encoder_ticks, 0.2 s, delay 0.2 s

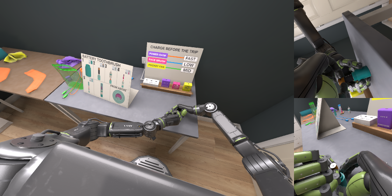R joints 37 31 -50 69 109 -62 -23, 443 -67 20, -54 55 -64, 71 71 2, 18, tips 16 29 124, 24 61 126, 7 62 125, -10 43 56, -22 42 51. L joints 27 25 -75 105 -39 -31 -1, 449 -66 63, 95 -9 -30, 7 99 -8, 3, tips 17 -33 107, 18 -58 108, 6 -44 68, -10 -41 60, -22 -40 55. Torso joints 457. Base. Camera 94 20 619, 59 17 -79, 27 -96 0
2466,2398,1475,2838,3286,1340,1782,18,16,29,124,24,61,126,7,62,125,-10,43,56,-22,42,51,2355,2327,1192,3239,1604,1693,2033,3,17,-33,107,18,-58,108,6,-44,68,-10,-41,60,-22,-40,55,457,0,0,2048

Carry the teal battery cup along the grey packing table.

2465,2398,1474,2834,3283,1340,1781,3,16,46,119,22,53,122,6,53,121,-10,42,56,-21,41,51,2334,2320,1205,3214,1571,1717,2049,0,17,-36,105,19,-54,106,6,-44,68,-10,-41,60,-22,-40,55,457,0,0,2048
